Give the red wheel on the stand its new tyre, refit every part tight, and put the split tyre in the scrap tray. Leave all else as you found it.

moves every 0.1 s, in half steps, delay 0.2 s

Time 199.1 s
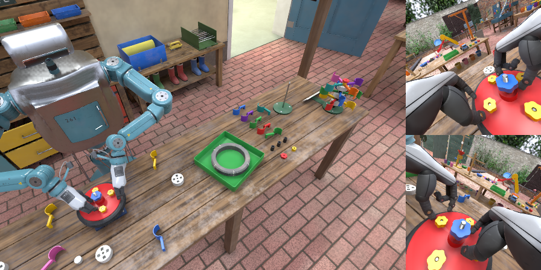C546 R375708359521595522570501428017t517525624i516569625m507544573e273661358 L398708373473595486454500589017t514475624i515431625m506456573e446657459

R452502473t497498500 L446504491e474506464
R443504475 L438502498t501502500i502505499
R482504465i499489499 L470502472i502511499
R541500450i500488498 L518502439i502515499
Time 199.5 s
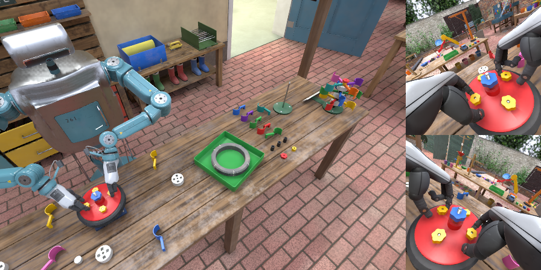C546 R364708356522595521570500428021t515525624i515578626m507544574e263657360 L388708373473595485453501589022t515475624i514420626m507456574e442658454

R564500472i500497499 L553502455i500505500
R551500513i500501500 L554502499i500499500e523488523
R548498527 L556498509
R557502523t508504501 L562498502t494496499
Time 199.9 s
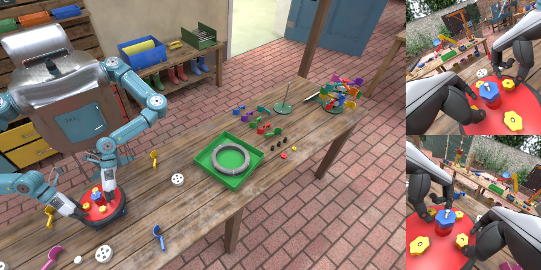C546 R372708351521595522570501428020t509521624i515568625m507544574e271659358 L392708366472595486455500589020t521479625i516433625m507456574e442657452

R518502535t511510500e510506501 L532500528t493489499
R461502550t507514499e460498506 L484500561t495484498
R436500528t501505499 L447500545t499495499
R447500489t498500500 L446500503t501500500
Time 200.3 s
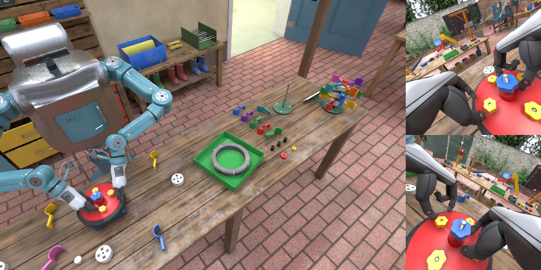C546 R375708359522595521570500428017t517525624i515569625m507544574e273660358 L398708373472595486454500589016t513475624i516431625m507456574e446657459

R452502473 L444502491t502502501
R441502474 L436502498i501504500
R482502465t499499500i499488499 L468502472i502510499e478498471
R541502450i500487499 L520502441i501514499e484486473
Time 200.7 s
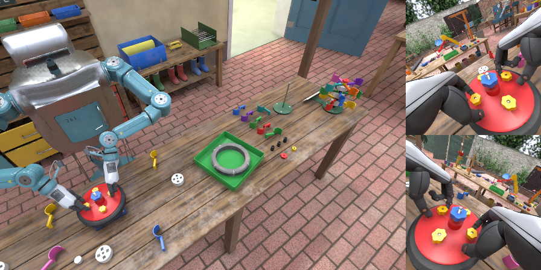C546 R364708356522595521570500428021t516525624i515578626m507544574e263657360 L388708373473595485453501589022t515475624i514420626m507456574e442659454

R564502472i500496500 L555502455i500504500e504484496
R551500513i500501500 L554502497i499500500
R549496525 L556498509i500498500
R557500519t507504500 L562500502t494496499
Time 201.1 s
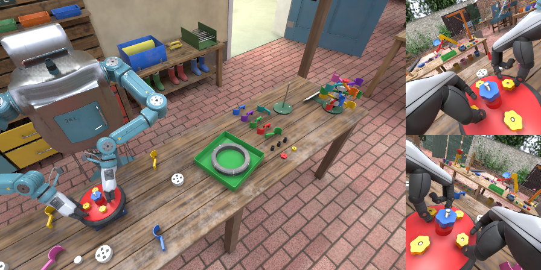C546 R372708351521595522570501428020t509521624i515567625m507544574e271659358 L392708366472595486455500589020t521479625i515432625m507456574e442657452

R518502535t509510500 L532500528t493490498
R461502550t506514499e459498508 L484500561t495484497
R436498528t501505500 L447500545t499495499
R449498487t499500500 L446498503t501500500
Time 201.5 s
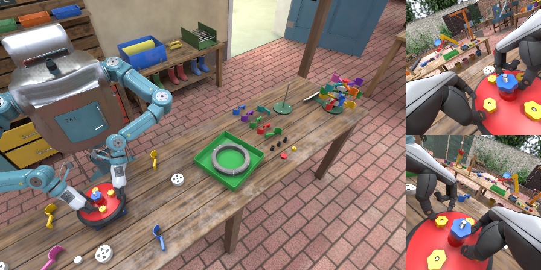C546 R375709359522595522570500428017t517525624i515569625m507544574e273661358 L398708373472595486454500589017t514475624i515431625m507456574e446657459

R451504475t498498500 L444504491
R441504474 L438504498t501502501i501505500e476506468
R482504465i499489499 L468502472i502511500e478496469
R541502450i500488498 L518502439i502515499e482488471
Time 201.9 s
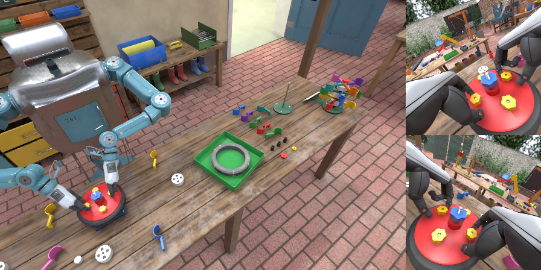C546 R363708355522595521570500428019t516524624i515574626m507544574e263657360 L386708373473595485454500589021t515476624i515424626m507456574e442659454

R564500472i500497499 L553502455i501505499
R551500513 L554502499i500499500
R549498525i500502501 L558498510
R557500521t507504500 L562498500t494496499i499498500
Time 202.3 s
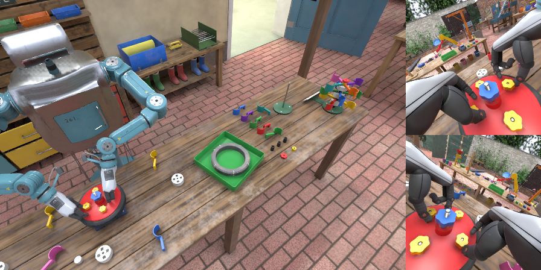C546 R372708351521595522570501428020t509521624i515568625m507544574e271659358 L392708366472595486455500589020t520479625i516433625m507456574e441658453

R516502535t509511500 L530500528t494490498
R461502550t505514499e460498506 L480500561t497485498e520504533
R436498528t501505500 L447498545t500495499e502506506
R449498487t499500500 L448498503t501500500e480506473
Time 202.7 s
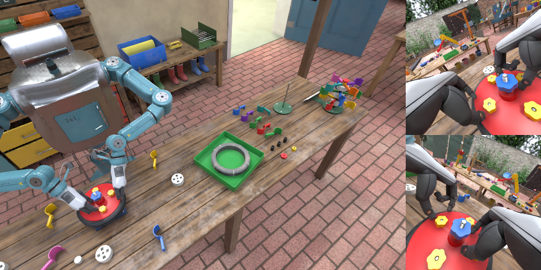C546 R375709359522595521570500428017t517525624i515569626m507544574e273660358 L398709373472595486454500589017t514475624i515431625m507456574e446658459

R451504475t498498500 L444504491e472510466
R441504476i499494499 L438504498e474510470
R480504465i499488498 L468502472i502510499e478502471
R541502448i501487498 L518504441i502515499e482492473
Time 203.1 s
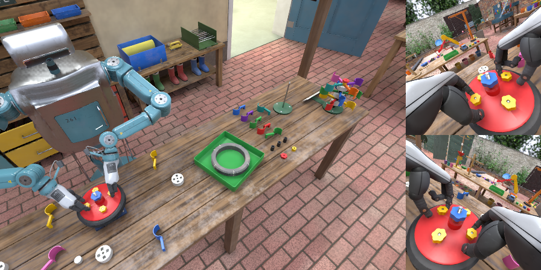C546 R364708356522595521570500428021t516525624i514578626m507544574e263657360 L388708373473595485453501589022t514475624i514420626m507456574e442659454

R566500470i500497499 L553502455i501505500
R551500513i500501500 L554500497i500500501
R548498527i500503501 L558498510t499499500i500498500
R557502523t507503500 L562498502t495496500
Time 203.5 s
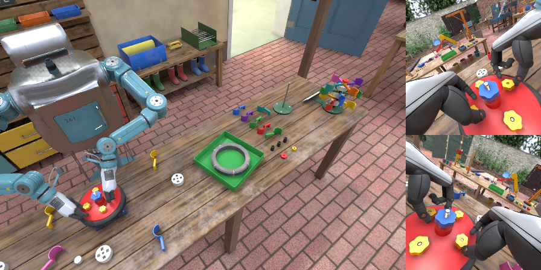C546 R372708351521595521570501428019t509521624i515567625m507544574e271658358 L392709366472595486455500589020t520479625i516432626m507456574e441658453

R518502537t510510500 L532500528t494490499
R461502550t508515499 L482500561t495485498e520504533
R436500528t502506500 L447500545t499495499e502506504
R447500487t499501500 L446500503t501500500
